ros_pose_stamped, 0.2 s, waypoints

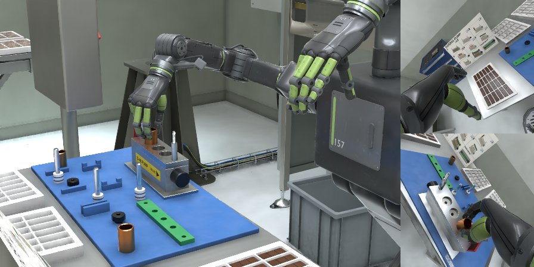R 409 -389 121, 3 -2 -100, 88 48 1, 24, tips 15 27 124, 24 65 125, 5 67 125, -10 43 56, -22 41 51. L 371 208 343, 0 0 -100, -100 0 0, 96, tips 15 12 123, 21 -106 124, 4 -106 125, -13 -107 122, -28 -104 102. Base. Camera 1031 991 625, -46 -83 -32, -87 49 -1
right_pose: {position: {x: 0.4091, y: -0.3889, z: 0.1209}, orientation: {x: 0.510, y: 0.860, z: -0.004, w: 0.017}}
right_gripper: {position: 0.0242}
right_thumb: {thumb_x: 0.0152, thumb_y: 0.0267, thumb_z: 0.1242}
right_index: {index_x: 0.0240, index_y: 0.0650, index_z: 0.1248}
right_middle: {middle_x: 0.0055, middle_y: 0.0667, middle_z: 0.1252}
right_ring: {ring_x: -0.0099, ring_y: 0.0426, ring_z: 0.0556}
right_little: {little_x: -0.0218, little_y: 0.0414, little_z: 0.0506}
left_pose: {position: {x: 0.3709, y: 0.2081, z: 0.3433}, orientation: {x: 0.708, y: -0.707, z: 0.000, w: 0.000}}
left_gripper: {position: 0.0960}
left_thumb: {thumb_x: 0.0150, thumb_y: 0.0120, thumb_z: 0.1231}
left_index: {index_x: 0.0211, index_y: -0.1056, index_z: 0.1242}
left_middle: {middle_x: 0.0040, middle_y: -0.1062, middle_z: 0.1253}
left_ring: {ring_x: -0.0126, ring_y: -0.1069, ring_z: 0.1215}
left_little: {little_x: -0.0282, little_y: -0.1044, little_z: 0.1022}
base: {forward: 0.0000, left: 0.0000, turn_left: 0.000}

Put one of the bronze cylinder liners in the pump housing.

right_pose: {position: {x: 0.4093, y: -0.3888, z: 0.1203}, orientation: {x: 0.510, y: 0.860, z: -0.004, w: 0.017}}
right_gripper: {position: 0.0093}
right_thumb: {thumb_x: 0.0153, thumb_y: 0.0347, thumb_z: 0.1222}
right_index: {index_x: 0.0230, index_y: 0.0610, index_z: 0.1238}
right_middle: {middle_x: 0.0065, middle_y: 0.0627, middle_z: 0.1242}
right_ring: {ring_x: -0.0101, ring_y: 0.0426, ring_z: 0.0556}
right_little: {little_x: -0.0210, little_y: 0.0403, little_z: 0.0516}
left_pose: {position: {x: 0.3705, y: 0.2079, z: 0.3430}, orientation: {x: 0.708, y: -0.707, z: 0.000, w: 0.001}}
base: {forward: 0.0000, left: 0.0007, turn_left: 0.000}
